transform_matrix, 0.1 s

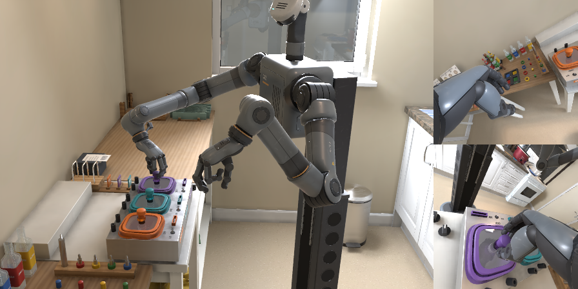R 528 -175 1010, 0 1 -100, -59 81 0, 31, tips 17 23 124, 26 71 125, 6 71 125, -13 40 66. L 455 436 1240, 0 -1 -100, -100 -1 0, 36, tips 17 -20 124, 26 -73 124, 6 -73 124, -13 -40 67. Base. Camera 734 1464 1767, -25 -90 -36, -96 26 1
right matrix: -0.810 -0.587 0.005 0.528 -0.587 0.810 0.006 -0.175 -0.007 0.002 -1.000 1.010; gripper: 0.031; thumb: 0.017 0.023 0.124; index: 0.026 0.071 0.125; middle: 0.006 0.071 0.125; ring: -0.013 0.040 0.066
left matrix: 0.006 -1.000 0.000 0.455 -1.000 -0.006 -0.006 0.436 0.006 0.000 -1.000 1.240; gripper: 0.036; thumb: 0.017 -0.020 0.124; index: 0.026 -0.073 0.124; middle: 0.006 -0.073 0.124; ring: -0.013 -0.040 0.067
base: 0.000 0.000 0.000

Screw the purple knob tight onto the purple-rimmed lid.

right matrix: -0.582 -0.813 0.003 0.528 -0.813 0.582 -0.002 -0.173 0.000 -0.004 -1.000 1.011; gripper: 0.023; thumb: 0.017 0.028 0.124; index: 0.025 0.066 0.125; middle: 0.006 0.068 0.125
left matrix: 0.006 -1.000 0.000 0.455 -1.000 -0.006 -0.007 0.436 0.007 0.000 -1.000 1.240; gripper: 0.037; thumb: 0.016 -0.021 0.124; middle: 0.006 -0.074 0.124
